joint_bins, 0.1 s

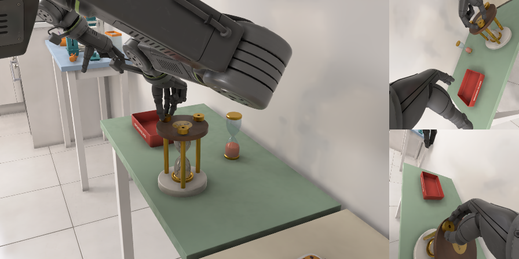R joints 54 39 -88 122 21 -71 68, 425 -49 181, 0 0 -100, 93 37 0, 21, tips 13 23 104, 20 56 106, 5 56 105, -8 33 56, -18 32 50. L joints 62 69 -91 133 27 -54 37, 431 211 229, 20 24 -95, -77 64 0, 81, tips 13 11 103, 20 -89 104, 5 -89 105, -8 -34 56, -18 -32 50. Torso joints 930. Base. Camera -127 -685 533, 65 63 -42, 70 -71 1

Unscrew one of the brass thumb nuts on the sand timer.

129 128 126 127 128 129 129 21 128 132 127 128 126 128 128 126 128 128 128 127 128 129 127 128 128 128 128 128 128 128 255 128 128 128 128 128 128 128 128 128 128 128 128 128 128 128 128 128 128 128
